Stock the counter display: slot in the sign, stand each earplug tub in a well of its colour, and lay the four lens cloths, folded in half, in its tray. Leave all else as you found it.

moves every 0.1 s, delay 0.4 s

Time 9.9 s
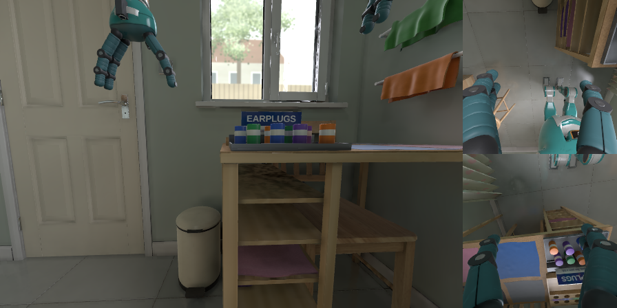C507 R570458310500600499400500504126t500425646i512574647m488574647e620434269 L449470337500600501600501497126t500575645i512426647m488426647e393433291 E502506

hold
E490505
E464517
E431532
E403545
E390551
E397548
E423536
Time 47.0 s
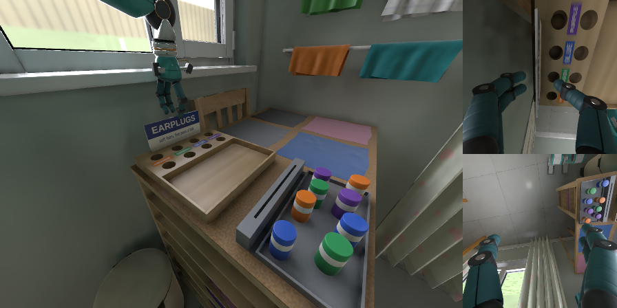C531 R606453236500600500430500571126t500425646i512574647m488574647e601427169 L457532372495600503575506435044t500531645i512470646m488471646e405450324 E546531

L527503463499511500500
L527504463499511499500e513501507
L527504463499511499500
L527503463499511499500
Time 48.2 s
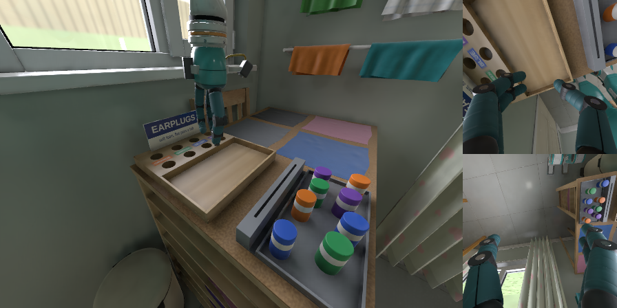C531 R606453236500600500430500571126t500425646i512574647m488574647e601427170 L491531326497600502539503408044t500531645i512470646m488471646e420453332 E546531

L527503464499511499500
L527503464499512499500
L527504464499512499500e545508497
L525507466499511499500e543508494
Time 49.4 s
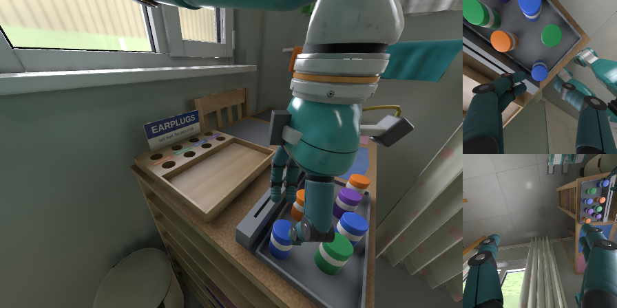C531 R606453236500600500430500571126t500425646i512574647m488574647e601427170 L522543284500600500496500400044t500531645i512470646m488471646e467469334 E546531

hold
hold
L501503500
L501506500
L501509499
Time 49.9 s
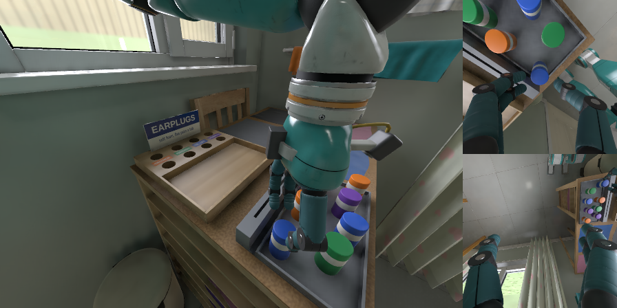C531 R606453236500600500430500571126t500425646i512574647m488574647e601427170 L521546284500600500496500400044t500531645i512470646m488471646e467471334 E546531

L500512499
L500512500
L500510501
L500508500
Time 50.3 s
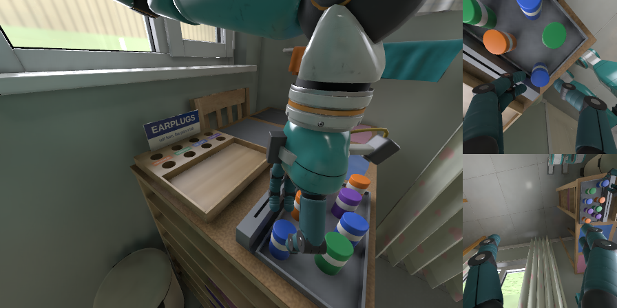C531 R606453236500600500430500571126t500425646i512574647m488574647e601427170 L522548284500600500496500400044t500531645i512470646m488471646e467472334 E546531

L500506500
L500503500
hold
hold
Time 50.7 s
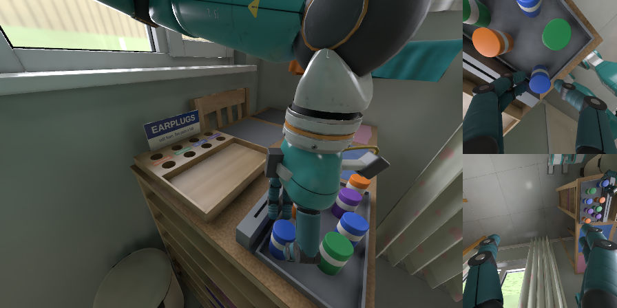C531 R606453236500600500430500571126t500425646i512574647m488574647e601427170 L522553284500600500496500400044t500531645i512470646m488471646e468475334 E546531

Lt500495500i500504500m500505500
hold
Lt500495500i500504500m500505500
Lt500495500i500504500m500505500
Lt500495500i500504500m500505500
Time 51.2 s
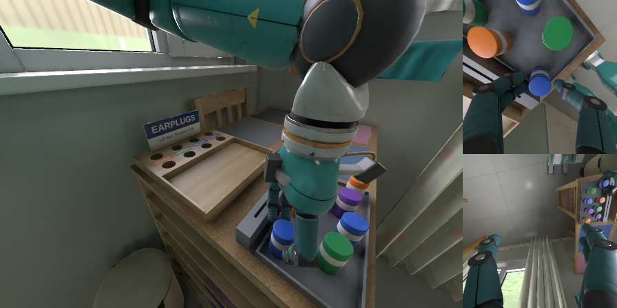C531 R606453236500600500430500571126t500425646i512574647m488574647e601427170 L522554284500600500496500400044t500531645i512470646m488471646e468476334 E546531

Lt500495500i500504500m500505500
Lt500501500i500504500m500499500
Lt500501500i500504500m500499500
Lt500496499i500501500m500503499
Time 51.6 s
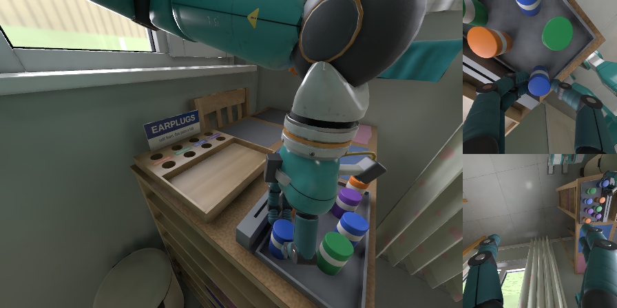C531 R606453236500600500430500571126t500425646i512574647m488574647e601427170 L522554284500600500496500400033t500525645i512475646m488476646e468476334 E546531

Lt500491497i500502499m500506498
Lt500492498m500505499
Li500504499m500505499
Lm500506499
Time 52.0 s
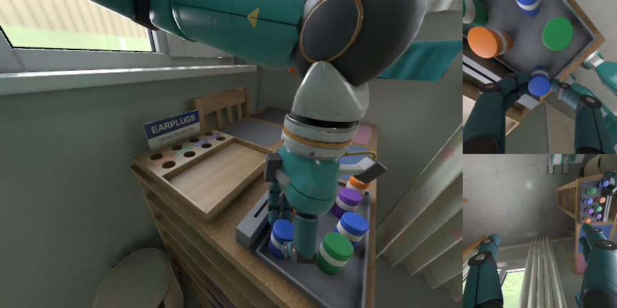C531 R606453236500600500430500571126t500425646i512574647m488574647e601427170 L522554284500600500496500400030t500525646i512478647m488477647e468476334 E546531

Lt500493498
Li500505499m500507498
hold
hold
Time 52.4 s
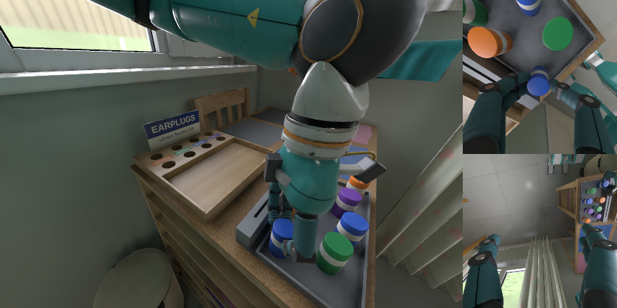C531 R606453236500600500430500571126t500425646i512574647m488574647e601427170 L522554284500600500496500400027t500522645i512477646m488478647e468476334 E546531

L500493500
L500484500
L500476500t500492497i500505498m500507498
L499472502
L494471511500502500500i500506498
L487476521500505500500t500492498m500508498
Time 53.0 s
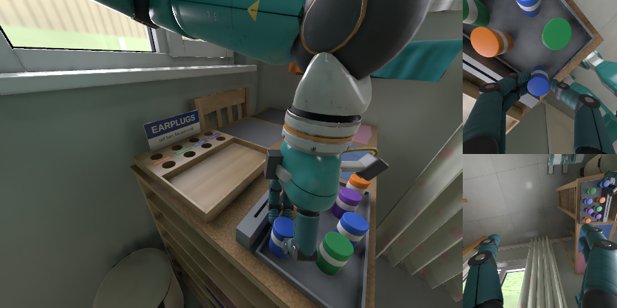C531 R606453236500600500430500571126t500425646i512574647m488574647e601427170 L522551284500600500496500400027t500522645i512478646m488478647e468476334 E546531

L482487530499507500500
L479496535499507500500t500491498e461487505
L479500536500507500500e461488503
L479501536500508500500t500491497
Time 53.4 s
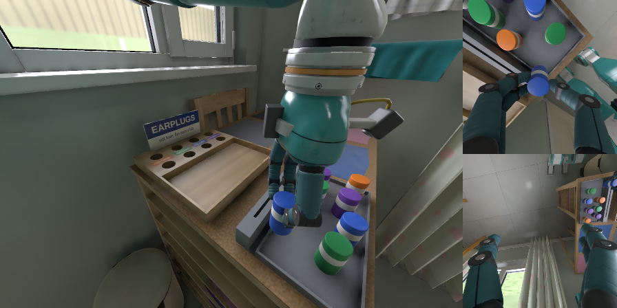C531 R606453236500600500430500571126t500425646i512574647m488574647e601427170 L521541286500600501495501400026t500522645i512478646m488478647e464468335 E546531

L478501536500508501500
L478501536501508501500
L478501536501508500500
L479500536500508500500
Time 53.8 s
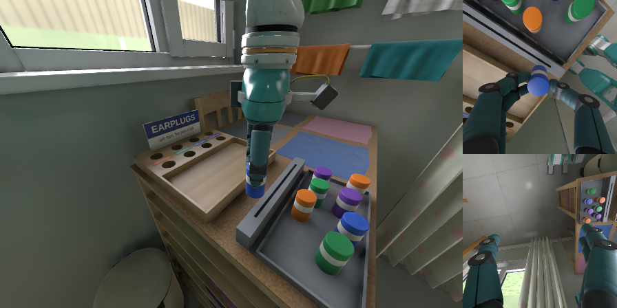C531 R606453236500600500430500571126t500425646i512574647m488574647e601427170 L511537303501600500483500402026t500522645i512478646m488479647e448462337 E546531

L479500536500508500500
L478500537500508500500
L478501536500508500500
L479501536501508500500
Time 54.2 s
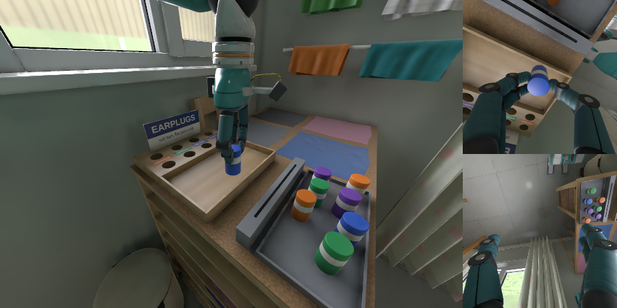C531 R606453236500600500430500571126t500425646i512574647m488574647e601427169 L501538319500600500471500404026t500522645i512478646m488478647e432459336 E546531

L479501536501508500500
L479500536500508500500e487493494
L478500537500508500500
L478500537501508500500
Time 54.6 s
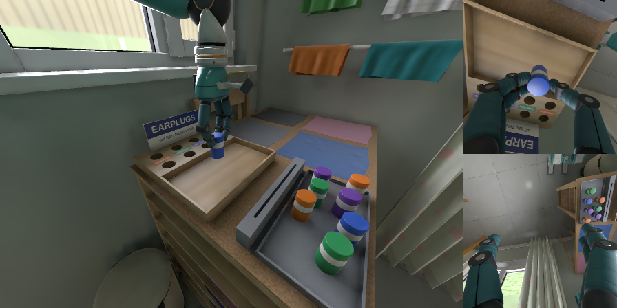C531 R606453236500600500430500571126t500425646i512574647m488574647e601427170 L491538335500600500459500409026t500522645i512478646m488478647e420456333 E546531

L478501536501508500500
L479501536500508500500
L480502535500507500500
L481505531501507500500
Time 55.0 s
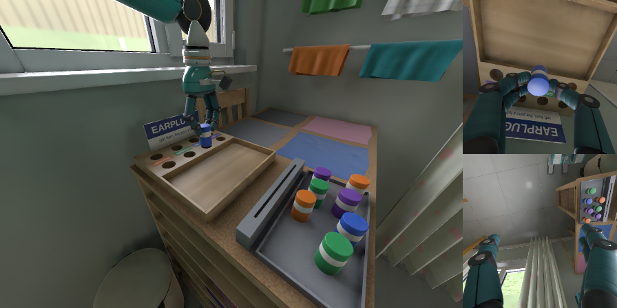C531 R606453236500600500430500571126t500425646i512574647m488574647e601427169 L482538351500600500448500414026t500522645i512478646m488478647e414454330 E546531

L485510525
L490515517
L494515511
L495511507
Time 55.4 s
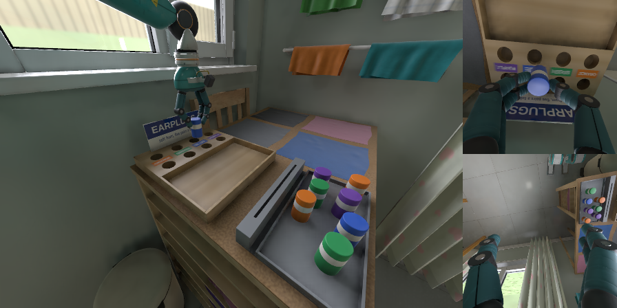C531 R606453236500600500430500571126t500425646i512574647m488574647e601427169 L472539367500600500439500421026t500522645i512478646m488478647e412455329 E546531

L498505504
hold
L500500500
hold
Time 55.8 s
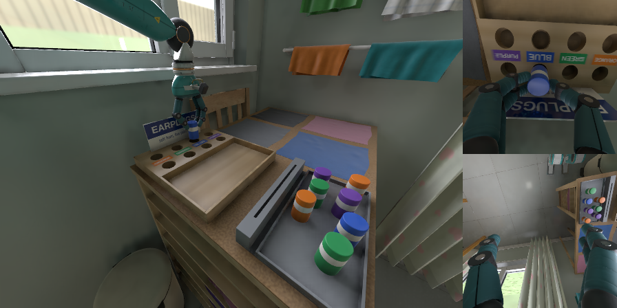C531 R606453236500600500430500571126t500425646i512574647m488574647e601427169 L468545374500600500437500422026t500522645i512478646m488478647e413457330 E546531

L500500499
L501501498
L501501497501500501500
L501501498
L500501499
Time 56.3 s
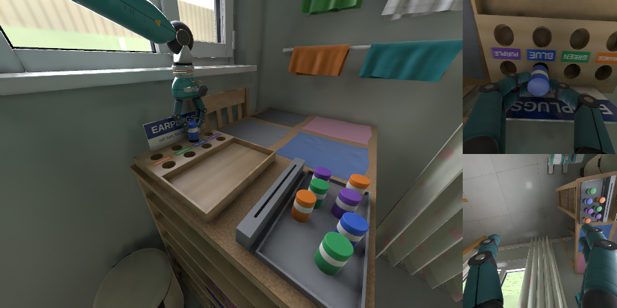C531 R606453236500600500430500571126t500425646i512574647m488574647e601427169 L468546374500600501437501422026t500522645i512478646m488478647e413458330 E546531

L500503500
L500504500
L500504500
L500504500
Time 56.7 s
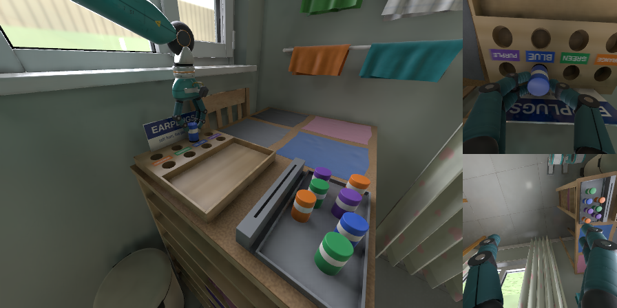C531 R606453236500600500430500571126t500425646i512574647m488574647e601427169 L468547374499600502437501422026t500522645i512478646m488478647e413458330 E546531

L500504500
L500504500
hold
hold
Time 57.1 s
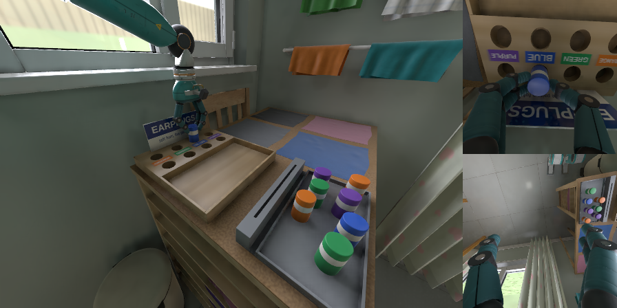C531 R606453236500600500430500571126t500425646i512574647m488574647e601427169 L468548374499600501437501422026t500522645i512478646m488478647e414459330 E546531

L500500500
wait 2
L500502500
L500504500
L500505500
L500505500
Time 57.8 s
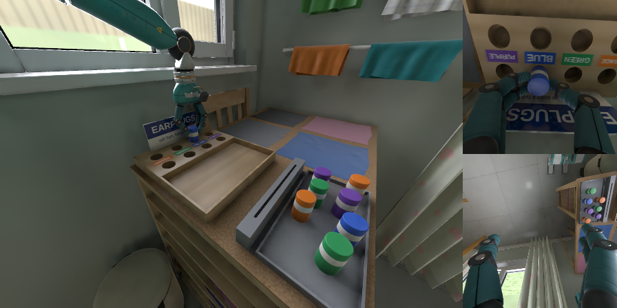C531 R606453236500600500430500571126t500425646i512574647m488574647e601427170 L468550374499600501437501422026t500522645i512478646m488478647e414459331 E546531

L500505500
L500504500m500509497
hold
hold
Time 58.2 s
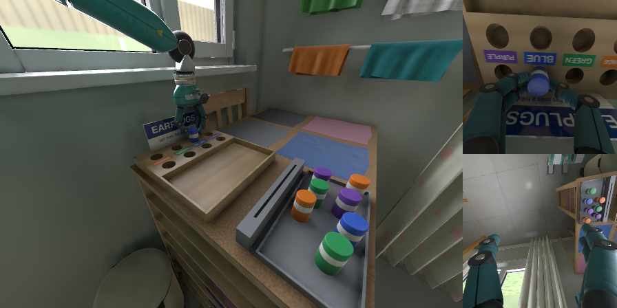C531 R606453236500600500430500571126t500425646i512574647m488574647e601427169 L468551374499600502437501422026t500522645i512478646m488478647e414460331 E546531

hold
L500501500
L500502500
L500502500
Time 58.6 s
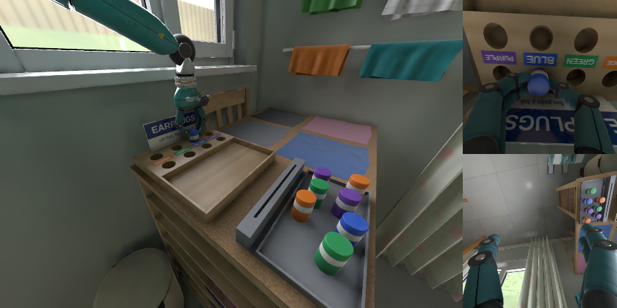C531 R606453236500600500430500571126t500425646i512574647m488574647e601427169 L468553374499600502437501422026t500522645i512478646m488479646e415461331 E546531

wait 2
Lt500496499i500503500m500504499
Lt500501500i500501500m500501500
Lt500501500i500499500m500499500
Lt500502500i500497500m500497500
Lt500503500i500496500m500496500
L500501500t500507500i500493500m500493500
Li500495500m500495500
Li500497500
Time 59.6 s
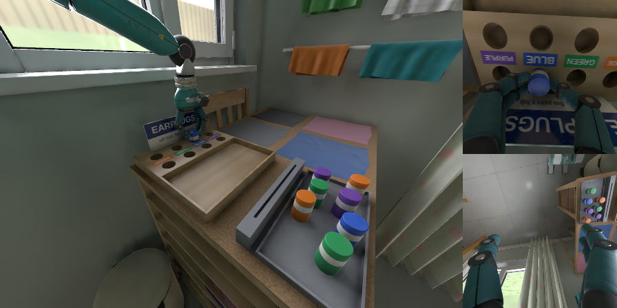C531 R606453236500600500430500571126t500425646i512574647m488574647e601427170 L468553374499600502437501422028t500523645i512478646m488478647e415461331 E546531

hold
hold
hold
hold
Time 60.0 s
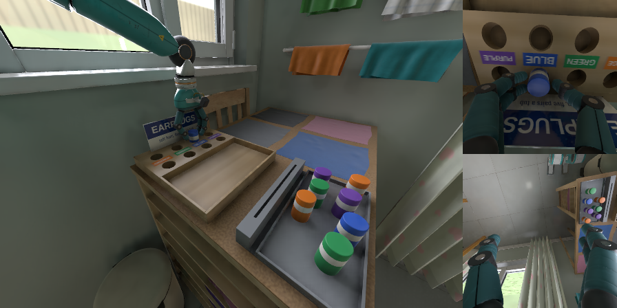C531 R606453236500600500430500571126t500425646i512574647m488574647e601427170 L468553374499600501437501422040t500529646i512471646m488472647e415461331 E546531

L500492500
L500483500e498489498
L502474498
L505471494
L515479484499494500500
L526490473499489500500
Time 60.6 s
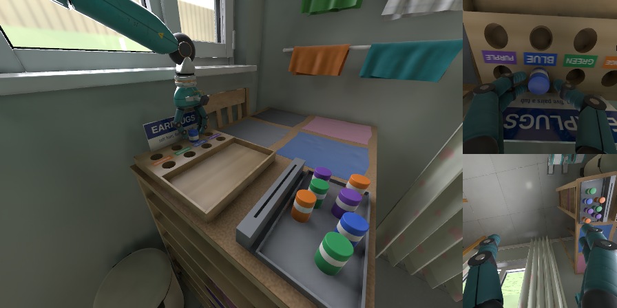C531 R606453236500600500430500571126t500425646i512574647m488574647e601427169 L468551374499600502437501422043t500531646i512471646m488471647e414461331 E546531

L531497467499486500500
L532499466500486500500
L532500466500486500500
L532501466500486500500
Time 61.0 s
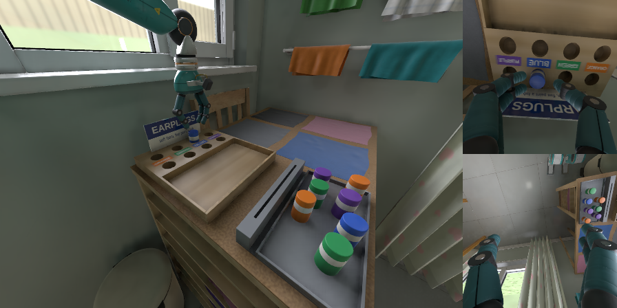C531 R606453236500600500430500571126t500425646i512574647m488574647e601427169 L473541369500600501442501418043t500531646i512471646m488471647e413456330 E546531

L532500466499486500500e521502507
L532500466499486499500
L533500466500485499500
L532500466500485500500
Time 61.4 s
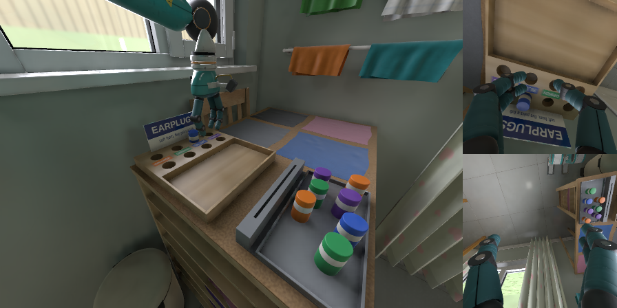C531 R606453236500600500430500571126t500425646i512574647m488574647e601427169 L485541355499600501458501409043t500531646i512471646m488471647e418457332 E546531

L531500466499486500500
L532501466499486500500
L532500467500486500500
L532500466500486500500e536505502
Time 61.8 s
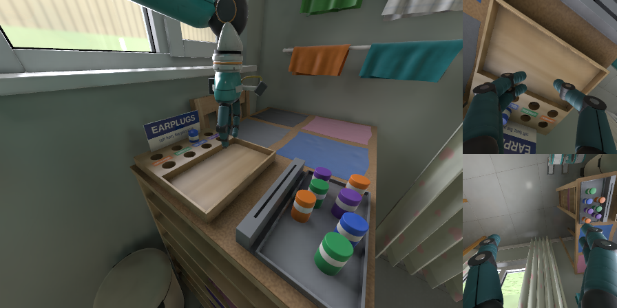C531 R606453236500600500430500571126t500425646i512574647m488574647e601427169 L500540340500600501479501402043t500531646i512471646m488471647e428458335 E546531

L532500466500486499500e537504500
L532500467500486500500e538506497
L530500468500486500500e537506495
L528501470500488499500
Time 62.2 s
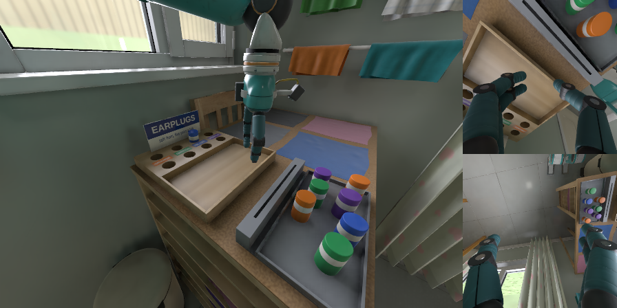C531 R606453236500600500430500571126t500425646i512574647m488574647e601427169 L516540323500600500503500400043t500531646i512471646m488471647e442462337 E546531

L523507475500491500500
L518510482500494500500
L512512489
L507512494
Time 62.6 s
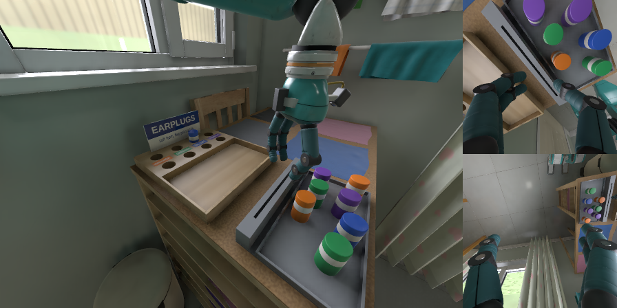C531 R606453236500600500430500571126t500425646i512574647m488574647e601427169 L529541309500600500524500403043t500531646i512471646m488471647e459464336 E546531

L503507497
hold
hold
hold
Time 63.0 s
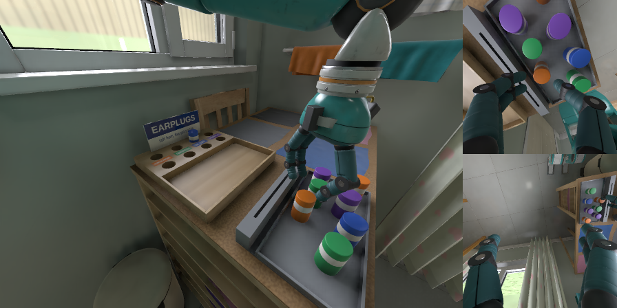C531 R606453236500600500430500571126t500425646i512574647m488574647e601427170 L536544302500600501531501405043t500531646i512471646m488471647e470468334 E546531

L500502500
L500505499
L500507498
L500508498
L500510498
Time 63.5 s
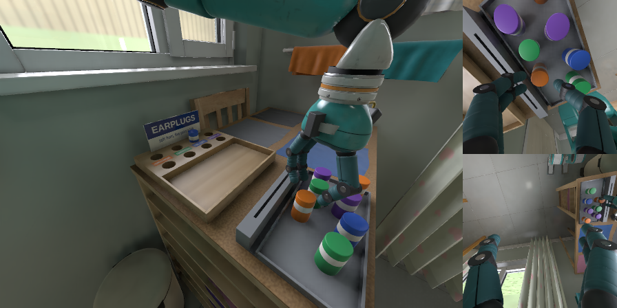C531 R606453236500600500430500571126t500425646i512574647m488574647e601427169 L537546301500600500531500405043t500531646i512471646m488471647e471470333 E546531

L500511499
L500510500
L500508500
L500506500
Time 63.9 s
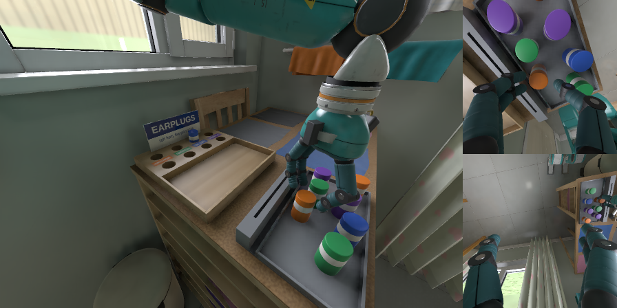C531 R606453236500600500430500571126t500425646i512574647m488574647e601427169 L537549300500600500531500405043t500531646i512471646m488471647e471471333 E546531

L500504500
L500503500
L500501500
hold
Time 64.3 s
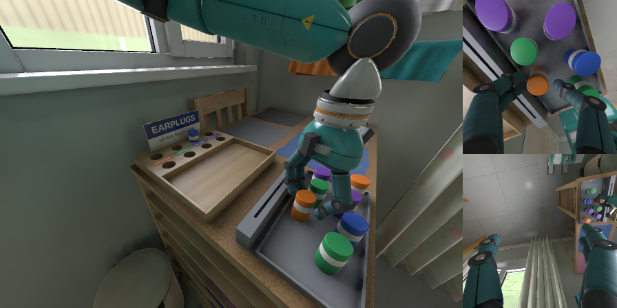C531 R606453236500600500430500571126t500425646i512574647m488574647e601427169 L537553300500600500530500405043t500531646i512471646m488471647e472474333 E546531

hold
Lt500495500i500504500m500505500
hold
Lt500495500i500504500m500505500
Lt500495500i500504500m500505500
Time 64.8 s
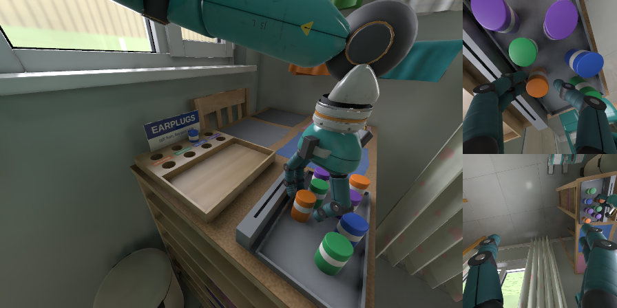C531 R606453236500600500430500571126t500425646i512574647m488574647e601427169 L537554300500600500531500405043t500531646i512471646m488471647e472475332 E546531

Lt500495500i500504500m500505500
Lt500495500i500504500m500505500
Lt500501500i500504500m500500499
Li500504500m500500499
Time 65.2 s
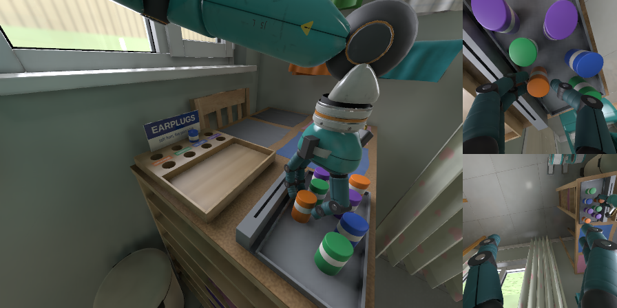C531 R606453236500600500430500571126t500425646i512574647m488574647e601427169 L537554300500600500531500405033t500525645i512475646m488476647e472475332 E546531

Lt500495499i500501500m500504499
Lt500490497i500502499m500506499
Lt500491498
Li500504499m500506499
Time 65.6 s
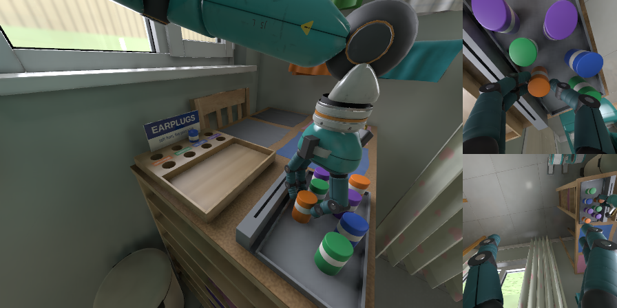C531 R606453236500600500430500571126t500425646i512574647m488574647e601427169 L537554300500600500531500405028t500523646i512478646m488478647e472475332 E546531

Lt500493498m500507498
Li500505499m500508498
hold
Lt500492497
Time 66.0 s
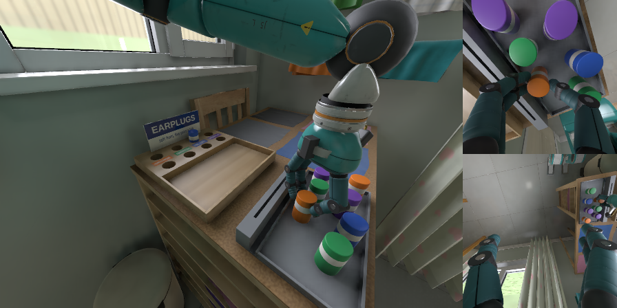C531 R606453236500600500430500571126t500425646i512574647m488574647e601427169 L537554300500600500531500405027t500522645i512478646m488478647e472475332 E546531

hold
L500496500i500505498m500508498
L500490500
L500481500
L500474500t500491498m500509498
L495470503500502500500i500506499
L485472507500505500500t500491497
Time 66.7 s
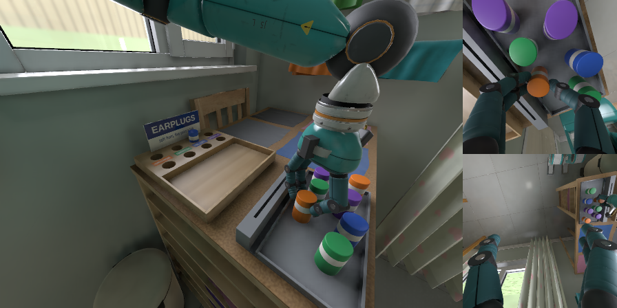C531 R606453236500600500430500571126t500425646i512574647m488574647e601427169 L537554300500600500531500405026t500522645i512478646m488478647e472474332 E546531

L475479512500508500500
L468491516499510500500i500506498m500509497
L463499519499512501500
L463501519500513501500t500490497m500510497e460490505
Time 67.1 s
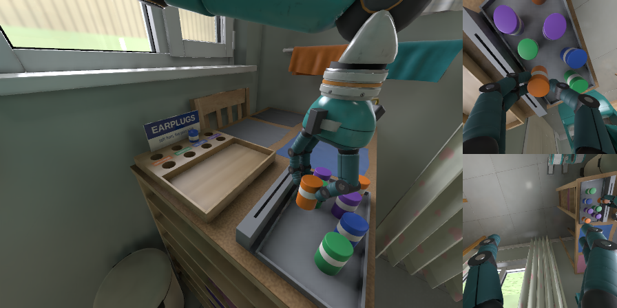C531 R606453236500600500430500571126t500425646i512574647m488574647e601427169 L537545300500600500530500405026t500522646i512479646m488478647e470468334 E546531

L464501518500512500500m500509497
L463501518500512500500
L463500519500512500500
L464500519500512501500
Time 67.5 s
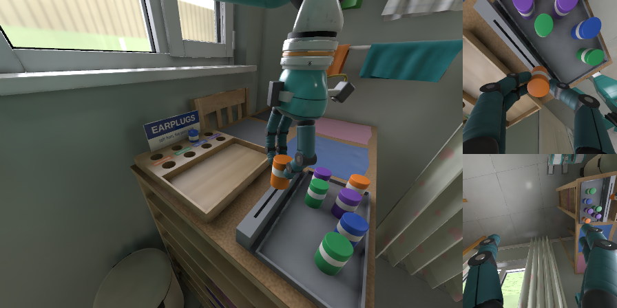C531 R606453236500600500430500571126t500425646i512574647m488574647e601427169 L523538307500600500515500401026t500522645i512479646m488478647e455464337 E546531

L464501519500512501500
L463501519500512500500
L463500518500512500500
L463500519500512501500
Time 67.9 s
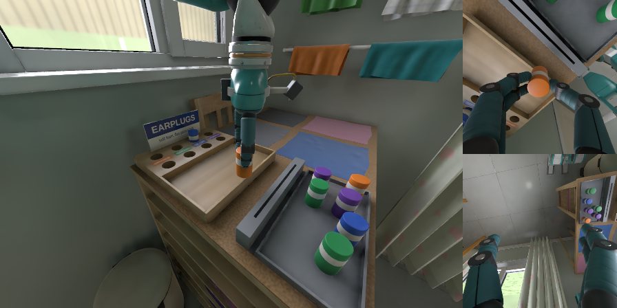C531 R606453236500600500430500571126t500425646i512574647m488574647e601427169 L506538316501600500496500400026t500522645i512479646m488479647e436459337 E546531

L464500519500513500500
L463501519500513500500
L463501518500512500500
L464500519500512500500
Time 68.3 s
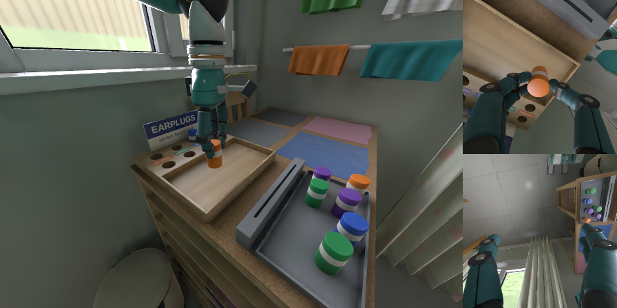C531 R606453236500600500430500571126t500425646i512574647m488574647e601427169 L490538324500600500478500403026t500522645i512479646m488479647e419455332 E546531

L464500519500512500500
L463501519500512501500
L464502519500512500500
L466503518500512500500
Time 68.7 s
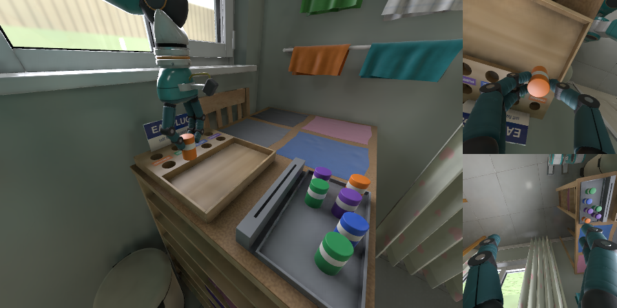C531 R606453236500600500430500571126t500425646i512574647m488574647e601427169 L474539333500600500459500409026t500522645i512479646m488479647e405450324 E546531

L472507515500509500500
L480514511
L486516507
L491513505
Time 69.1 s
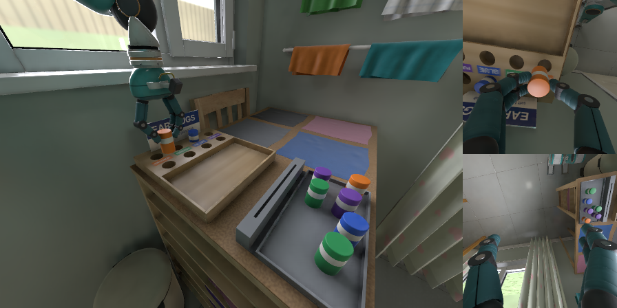C531 R606453236500600500430500571126t500425646i512574647m488574647e601427170 L457539341500600500443500418026t500522645i512479646m488479647e396444316 E546531

L495508502
L498503501
hold
hold
